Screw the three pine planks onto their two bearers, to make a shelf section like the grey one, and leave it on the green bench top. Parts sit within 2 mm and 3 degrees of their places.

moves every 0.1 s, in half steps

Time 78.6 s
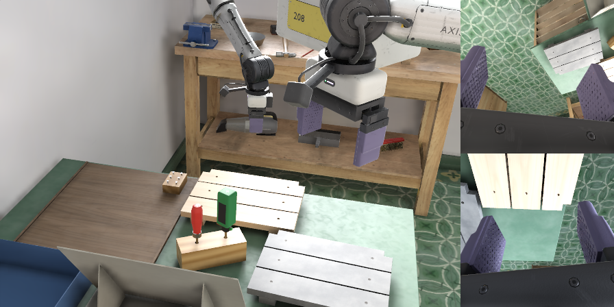C530 R524696640500600500498500600071e487595691 L538589418500600500440500580094e619556426

R501502407500464500500
R500502405500464500500e514572474
R498500406500466500500
R498502406500466500500
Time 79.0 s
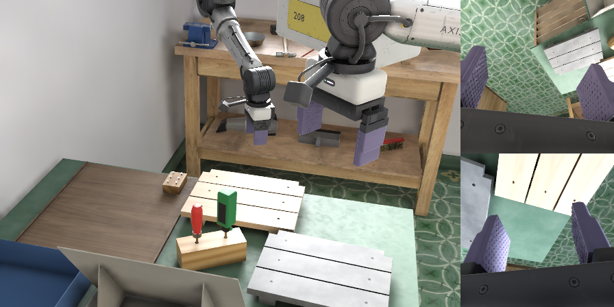C530 R523696620500600500472500596065e491610686 L538589418500600500440500580094e619556426

R500502405500464500500
R500502405500464500500
R499500408500466500500
R501500416500470500500
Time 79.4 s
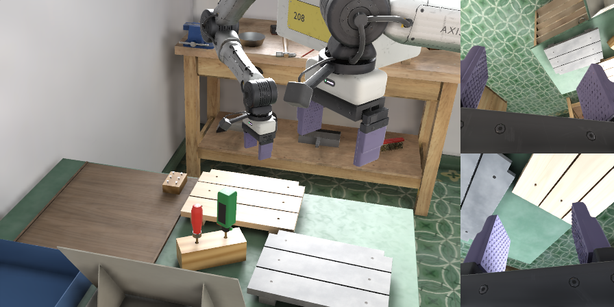C530 R523697600500600500448500585065e494627675 L539589418500600500440500580094e619556426

R501502436500476500500
R500502458500484500500
R499500478500492500500
R500500491
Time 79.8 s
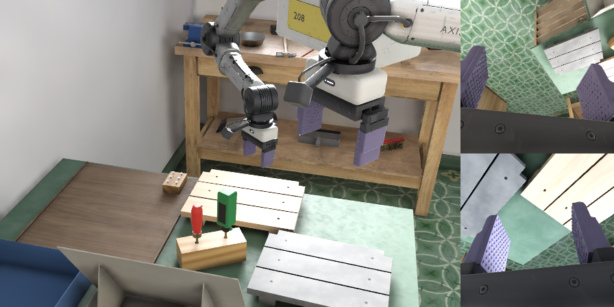C530 R524697592500600501439499579065e495635666 L539589418500600500440500580094e619556426

R498500496
R499500498
hold
hold
hold
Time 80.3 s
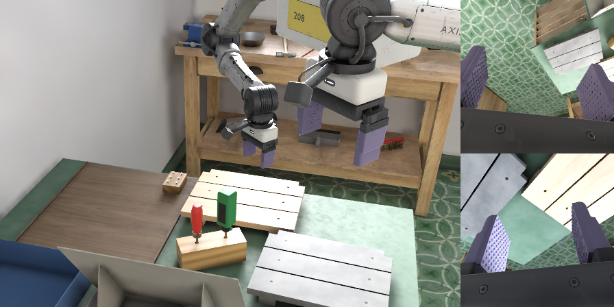C530 R524697591500600500439499580065e495636666 L539589418500600500440500580094e619556426

R483510488498494501500
R466520474498488501500
R449528462498484501500e465508468
R442534456498482501500
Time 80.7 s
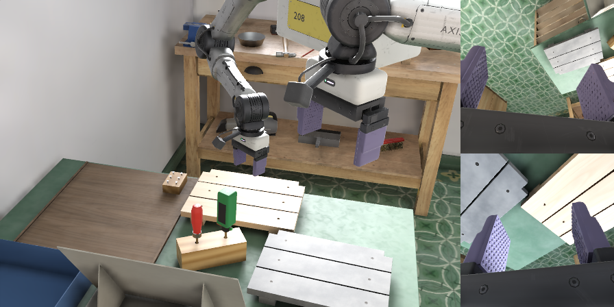C530 R516702585499600499432500574065e491637662 L539589418500600500440500580094e619556426

R437536454496480502500
R442534456496480502500
R454528466498484501500
R469520475500490500500
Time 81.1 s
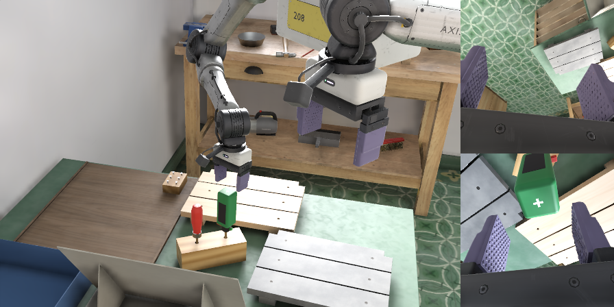C530 R504709577499600497423501564065e485639654 L538589418500600500440500580094e619556426

R483510486500494500500
R493504494
R497502499
hold
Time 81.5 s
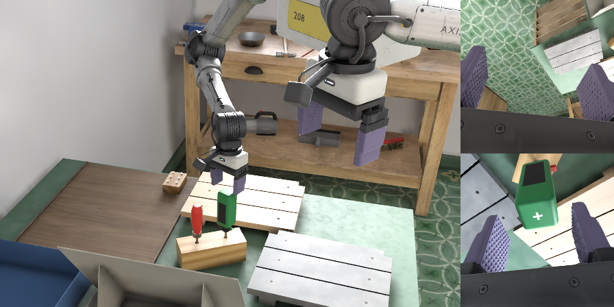C530 R503710576499600497422501563065e484639652 L539589418500600500440500580094e619556426

hold
hold
R500520500
R499544498500498500500
R501558497
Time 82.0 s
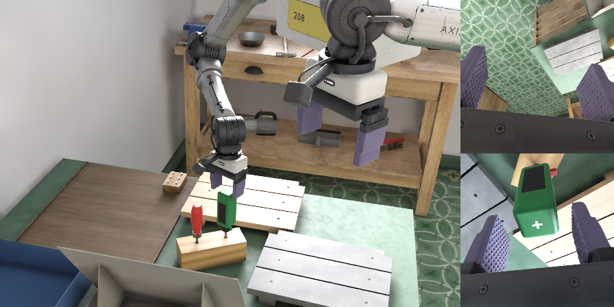C530 R502713576499600497422501563065e485641651 L538589418500600500440500580094e619556426

R499558498
R500552500
R500542500500498500500
R500530500e499506489
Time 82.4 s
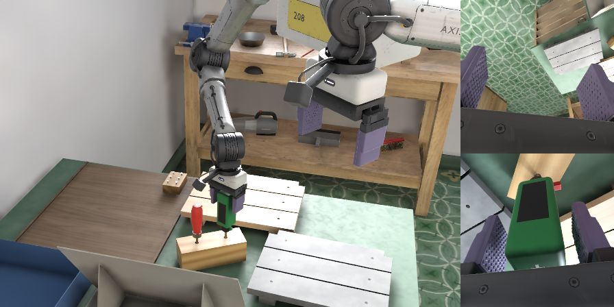C530 R502726575499600497421501562065e488644648 L539589418500600500440500580094e619556426

R499520498
hold
R500502500
hold
hold
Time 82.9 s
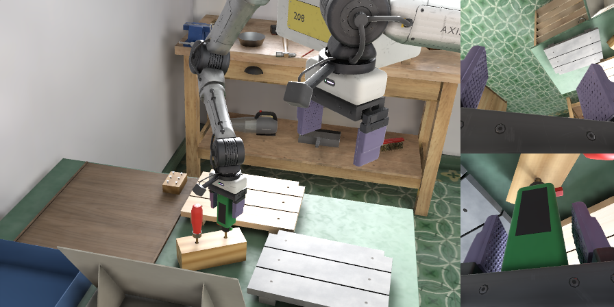C530 R502728575499600497421501561065e488644647 L539589418500600500440500580094e619556426

R500500500500500500460
R500500500500500500460
R500500500500500500460
hold
R500500500500500500460
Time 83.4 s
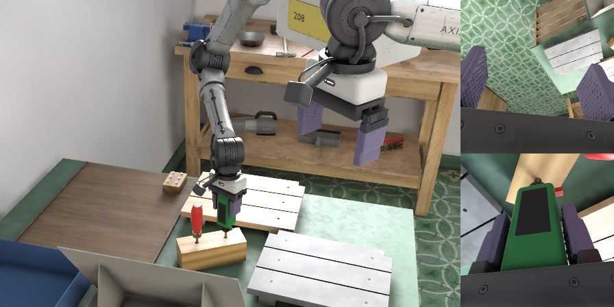C530 R502728575499600497421501561043e488644647 L539589418500600500440500580094e619556426

R500500500500500500460
R500500500500500500490
R500500500500500500490
R500500500500500500490
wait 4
R500480500
R500460500
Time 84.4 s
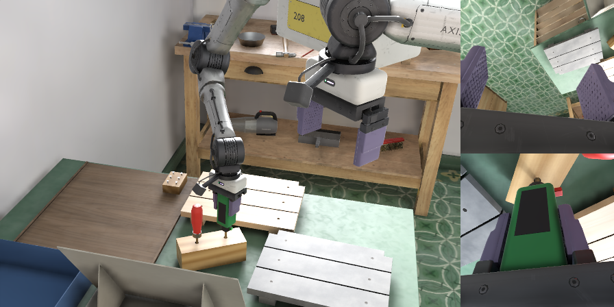C530 R502727575499600497421500561042e487644647 L539589418500600500440500580094e619556426

R501442502
R501432502
R500428500
R499430503
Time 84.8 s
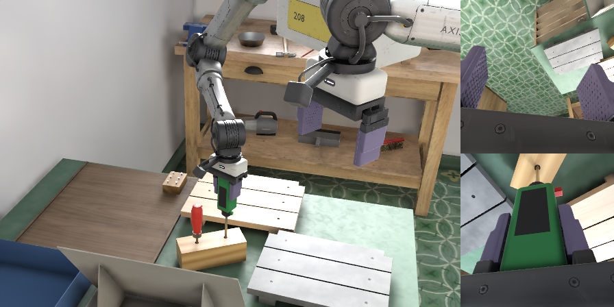C530 R502713575499600497421501561042e485640651 L539589418500600500440500580094e619556426

R491440518
R479454541
R464476565e470442554
R455494583
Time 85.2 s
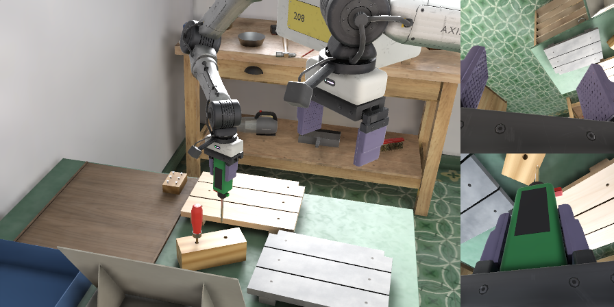C530 R498704583499600497421501561042e480632660 L539589418500600500440500580094e619556426

R450502592
R451502593502500499500
R450502592
R448502592
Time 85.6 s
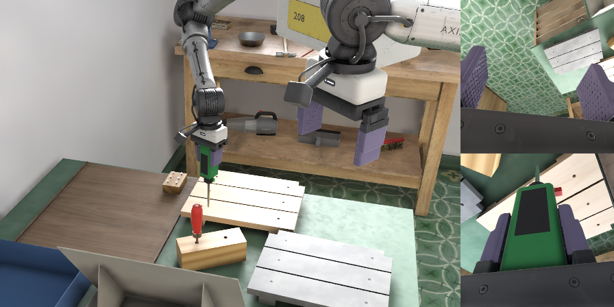C530 R488704603499600498421501561042e475615672 L539589418500600500440500580094e619556426

R448502592
R451502593502500499500
R450502592
R451502593
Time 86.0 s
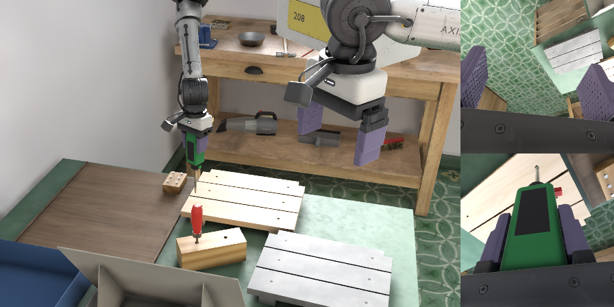C530 R477705623500600498421501561042e472600680 L539589418500600500440500580094e619556426

R451502593
R450502592502500499500
R450500592
R451504589
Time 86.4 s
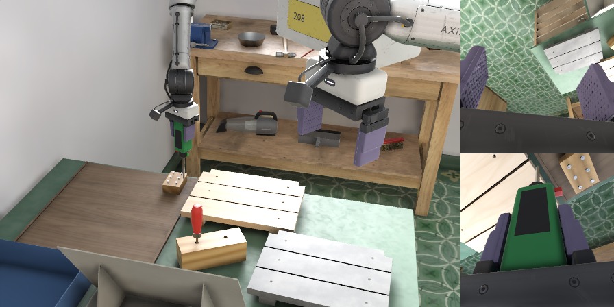C530 R466706643500600499421501561042e470588683 L539589418500600500440500580094e619556426

R458522577
R469540556
R485546529
R494540511
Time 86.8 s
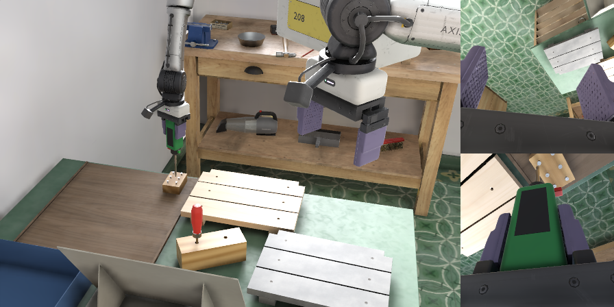C530 R459713656500600499421501561042e471591682 L539589418500600500440500580094e619556426

R500524500
R499508498
R498500501
hold
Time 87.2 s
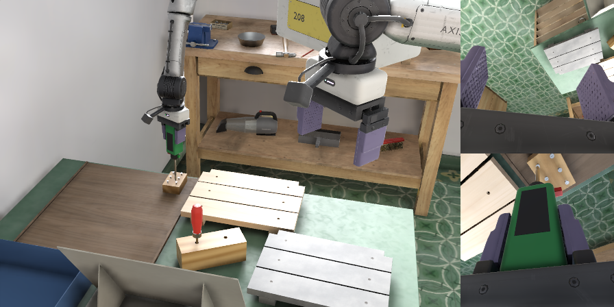C530 R459717656500600499421501561042e471594682 L539589418500600500440500580094e619556426

hold
hold
R501502502502502499500
R502506504
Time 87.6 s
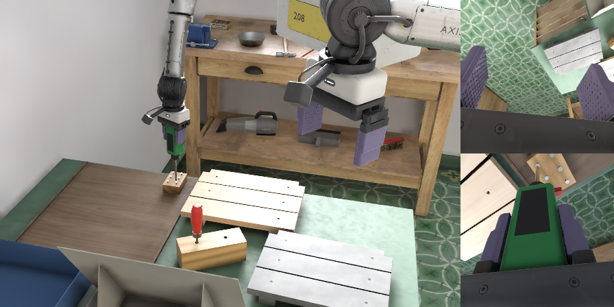C530 R459718656500600500422500562042e471594681 L539589418500600500440500580094e619556426

R499508503
R498506501
R500506500
R502508499
